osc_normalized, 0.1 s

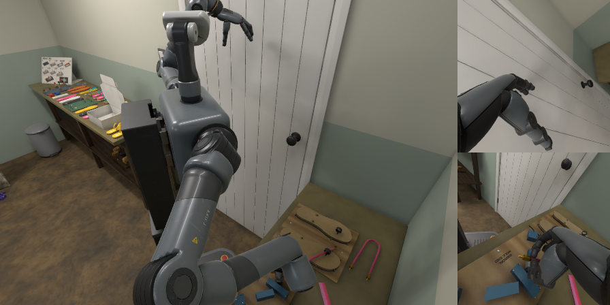R 202 -338 61, -19 6 -98, 65 75 -8, 0, tips 18 36 108, 25 53 109, 6 45 64, -14 43 56. L 353 371 660, 27 19 -94, -91 37 -19, 96, tips 17 13 122, 29 -106 123, 6 -107 125, -18 -107 121. Base. Camera -68 -663 848, 27 77 -58, 94 -35 -3

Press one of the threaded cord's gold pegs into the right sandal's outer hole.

[0.106, 0.037, -0.008, -0.029, -0.040, -0.168, 1.00, 0.000, 0.000, 0.000, 0.000, 0.000, 0.000, 0.000, 0.000, 0.000, 0.000, 0.000, 0.000, 0.000, 0.000, 0.000, 0.000, 0.000, 0.000, -1.00, 0.000, 0.000, 0.000, 0.000, 0.000, 0.000, 0.000, 0.000, 0.000, 0.000, 0.000, 0.000, 0.000, 0.000, 0.000]
